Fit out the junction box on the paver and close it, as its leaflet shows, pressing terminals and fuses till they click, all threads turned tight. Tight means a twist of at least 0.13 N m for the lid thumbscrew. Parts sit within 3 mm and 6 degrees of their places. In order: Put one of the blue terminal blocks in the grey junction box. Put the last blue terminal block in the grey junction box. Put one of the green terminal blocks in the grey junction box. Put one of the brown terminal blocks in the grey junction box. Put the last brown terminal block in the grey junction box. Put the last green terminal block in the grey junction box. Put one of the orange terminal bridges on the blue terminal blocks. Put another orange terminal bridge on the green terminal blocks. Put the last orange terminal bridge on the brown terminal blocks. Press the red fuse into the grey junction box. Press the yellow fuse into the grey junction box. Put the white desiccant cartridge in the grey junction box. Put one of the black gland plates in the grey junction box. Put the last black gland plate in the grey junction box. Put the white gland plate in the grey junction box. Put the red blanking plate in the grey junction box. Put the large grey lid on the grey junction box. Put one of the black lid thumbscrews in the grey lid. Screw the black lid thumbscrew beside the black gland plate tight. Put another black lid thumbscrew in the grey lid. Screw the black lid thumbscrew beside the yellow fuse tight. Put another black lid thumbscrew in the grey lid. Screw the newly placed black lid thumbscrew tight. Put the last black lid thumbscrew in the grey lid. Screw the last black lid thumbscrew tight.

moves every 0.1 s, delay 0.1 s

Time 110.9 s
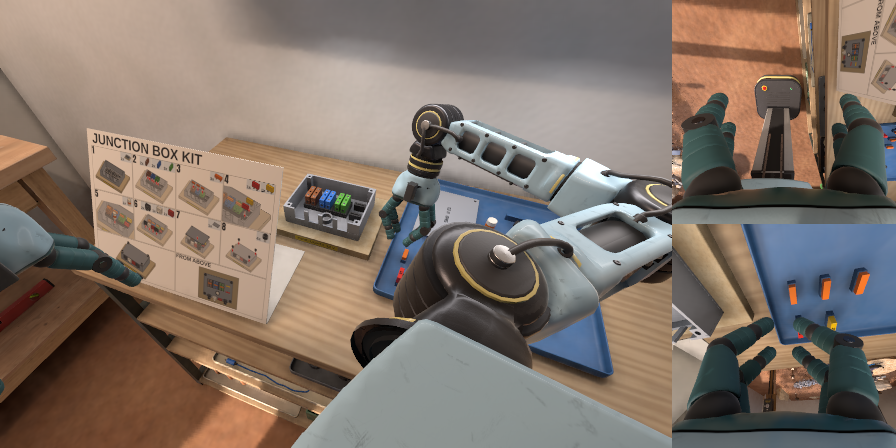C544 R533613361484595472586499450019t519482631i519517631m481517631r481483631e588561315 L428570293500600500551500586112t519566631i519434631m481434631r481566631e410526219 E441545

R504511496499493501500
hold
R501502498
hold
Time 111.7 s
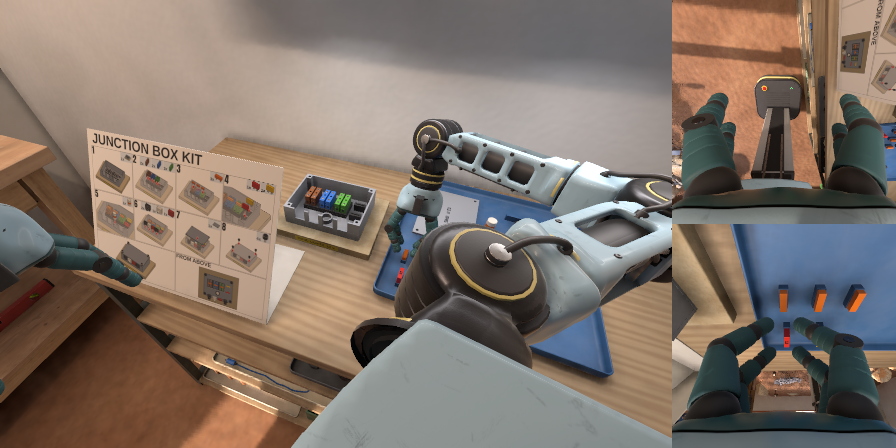C544 R535620359487594468592500461019t519482631i519517631m481517631r481483631e588560315 L428570293500600500551500586112t519566631i519434631m481434631r481566631e410526219 E441545

R501522499
R501520499
R501517499e499506501
R500511499e499506501
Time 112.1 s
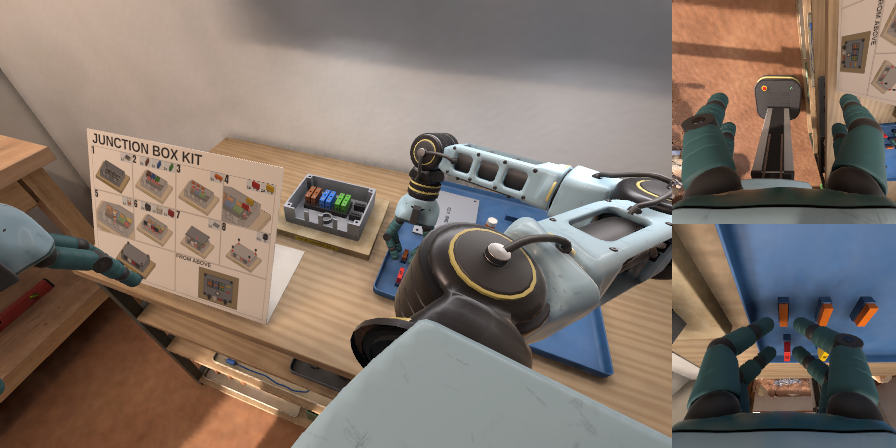C544 R535626359487594468592500461019t519482631i519517631m481517631r481483631e587560316 L428570293500600500551500586112t519566631i519434631m481434631r481566631e410526219 E441545

Re500503500
hold
Rt500505500i500495500m500496500r500504500
hold
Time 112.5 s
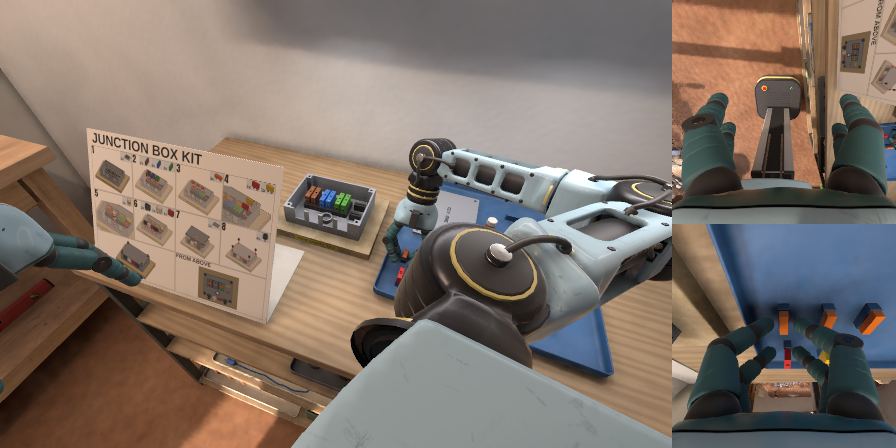C544 R535628359486594468592500461018t519483631i519517631m481517631r481483631e587561316 L428569293500600500551500586112t519566631i519434631m481434631r481566631e410526219 E441545

Rt500505500m500496500
Rt500505500i500495500m500496500r500504500
Rt500505500i500495500m500496500r500504500
Rt500505500m500496500r500504500
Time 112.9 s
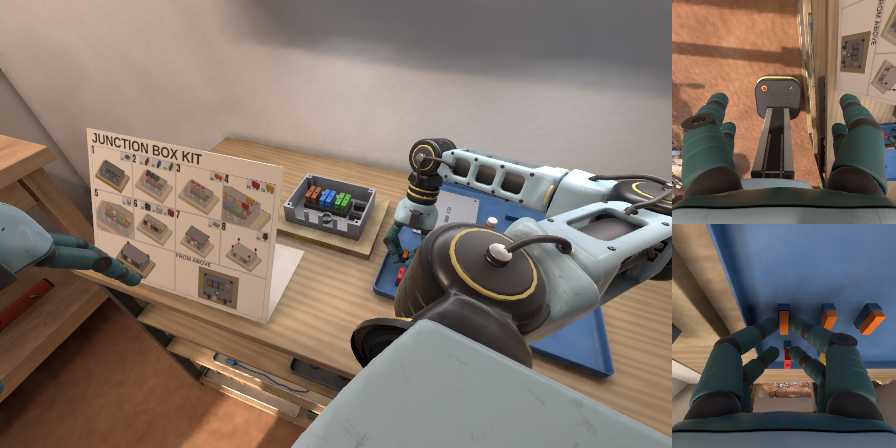C544 R535628359486594468592500461007t519488631i519512631m481513631r481487631e587561316 L428569293500600500551500586112t519566631i519434631m481434631r481566631e410525219 E441545

Rt499500500i500501500m500496500r500504500
Ri500500499m500496500r500504500
Rt500499499m500496500r500504500
Rm500496500r500504500
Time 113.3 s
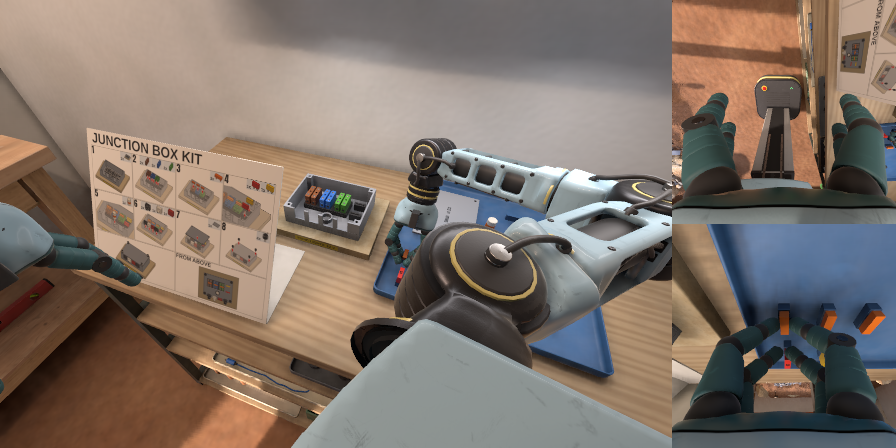C544 R535628359486594468592500461008t518489632i519513631m481508631r481492631e587561316 L428569293500600500551500586112t519566631i519434631m481434631r481566631e410526219 E441545

Rt500507497i500490496m500492496r500508496
Rt500520490i500472485m500475484r500525484
Rt500529482i500460470m500462469r500537469
Rt500531479i500458464m500460464r500539464
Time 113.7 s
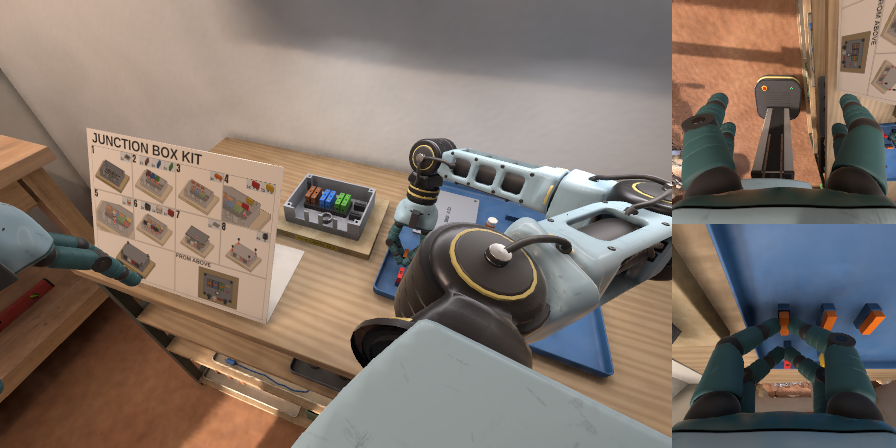C544 R535628359486594468592500461003t518491630i519510630m481505630r481495630e587561316 L428569293500600500551500586112t519566631i519434631m481434631r481566631e410526219 E441545

hold
Rt500529480i500458464r500538465
Rt500529481
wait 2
R501492499
R500482499
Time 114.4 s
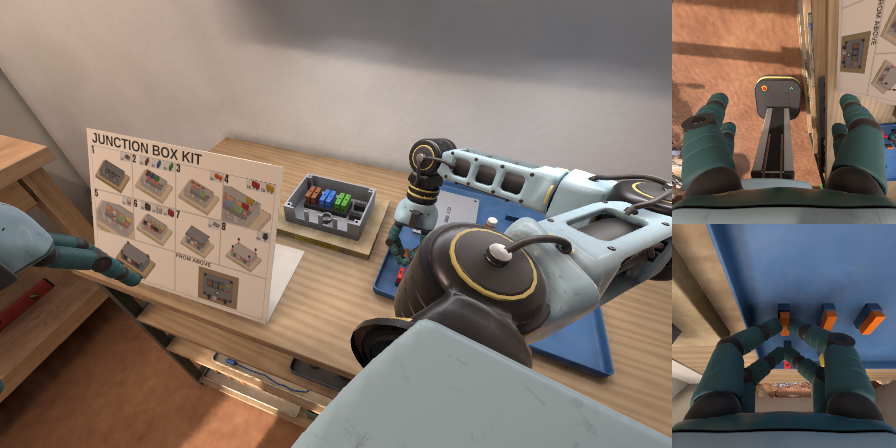C544 R535628359486594468592500461002t518492630i519510630m481505630r481496629e587561316 L428569293500600500551500586112t519566631i519434631m481434631r481566631e410526219 E441545

R498469501501502500500
R493459504501506499500e500497501
R483456512502517497500e497498508
R472457521503528496500e492499518
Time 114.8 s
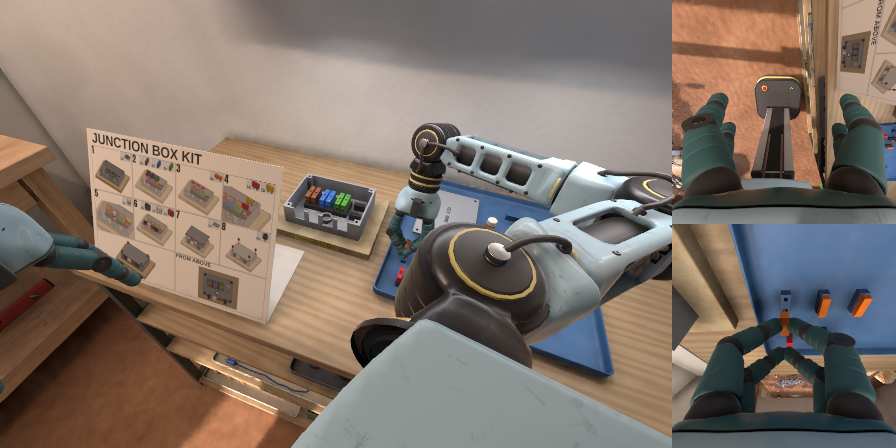C544 R534619360486594470591500458002t518492630i519510630m481505630r481496629e588560315 L428569293500600500551500586112t519566631i519434631m481434631r481566631e410526219 E441545

R462464530504538495500e488497526
R455472536504543496500e483496533
R451481540504545497500e479495537
R449488542504546499500e477494537
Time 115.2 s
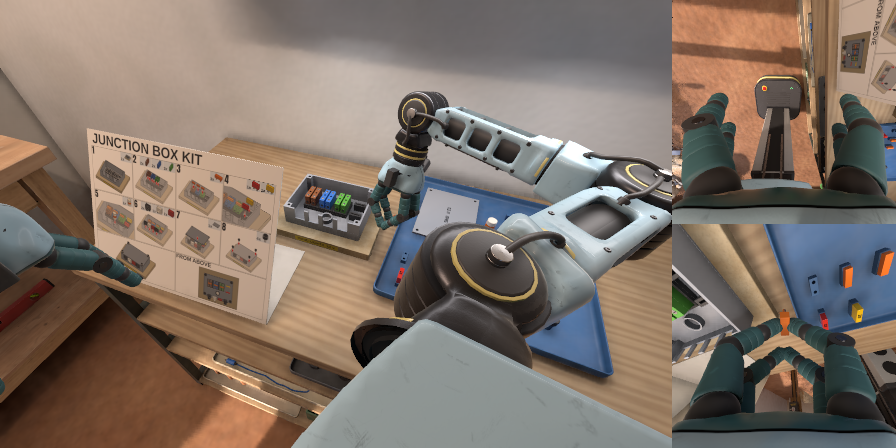C544 R521608371481596481564498423002t518492629i519510630m481505630r481496629e583559325 L428570293500600500551500586112t519566631i519434631m481434631r481566631e410526219 E441545

R449493544504546500500e475494536
R450496544503546502500e473496534
R451497545502546504500
R452498545502546505500
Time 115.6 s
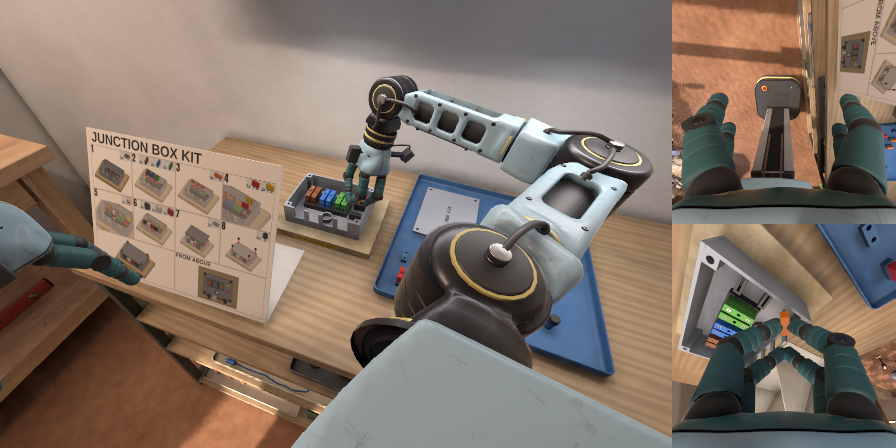C544 R508606384476597493527500404002t518492629i519510630m481505630r481496629e577557333 L428569293500600500551500586112t519566631i519434631m481434631r481566631e410526219 E441545

R454500544501545506500
R457502541501542507500
R466507532501534507500
R477510523501524505500
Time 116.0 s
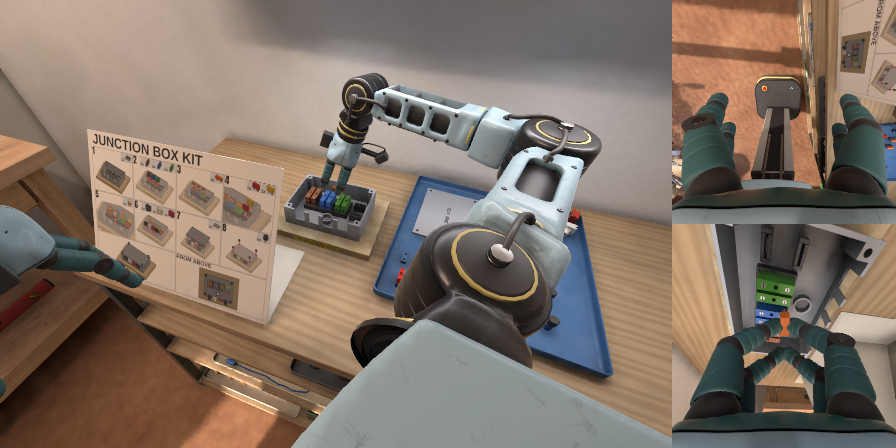C544 R493607397470595506481500402002t518492629i519510630m481505630r481496629e568556342 L428570293500600500551500586112t519566631i519434631m481434631r481566631e410526219 E441545

R487511512
R495509505501507502500
hold
hold
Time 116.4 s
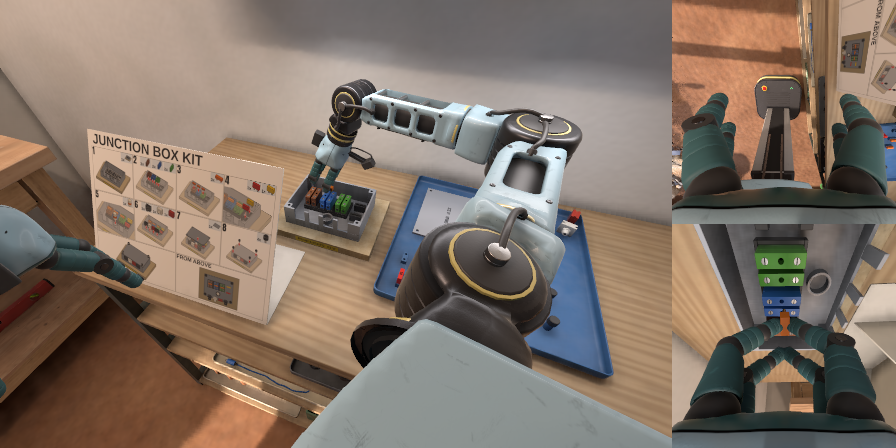C544 R489610402468594511465499406002t518492629i519510630m481505630r481496629e564555345 L428570292500600500551500586112t519566631i519434631m481434631r481566631e410526219 E441545

hold
R500499499
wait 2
R501500499t500528482i500457463
R501502500498499500500
R502504501497499500500
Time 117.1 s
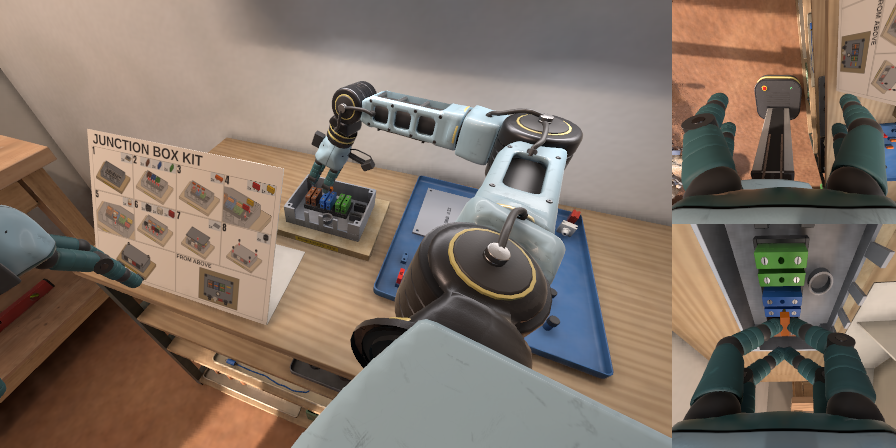C544 R489611402468594512465499406002t518492630i519510630m481505630r481496629e564555345 L428570293500600500551500586112t519566631i519434631m481434631r481566631e410526219 E441545

R502506501497499500500
R502506500497500500500
R501507500
R501507499
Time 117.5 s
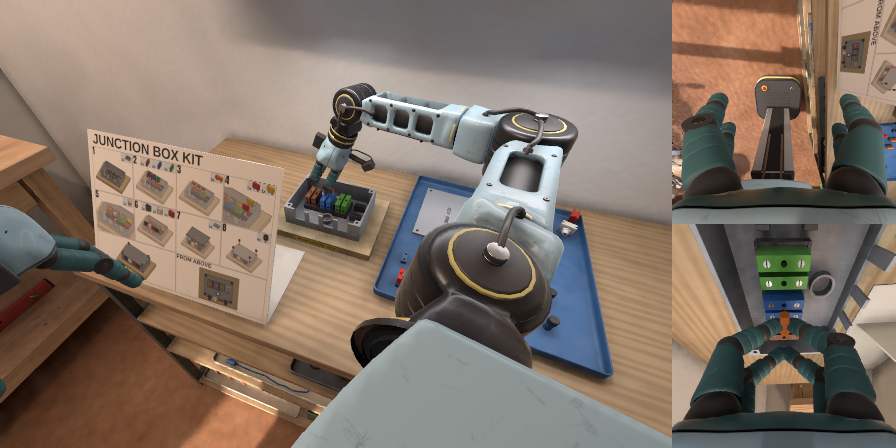C544 R489613403468594508466497406002t518492630i519510630m481505630r481496629e563555346 L428570293500600500551500586112t519566631i519434631m481434631r481566631e410526219 E441545

R500507499
R500505498
hold
hold
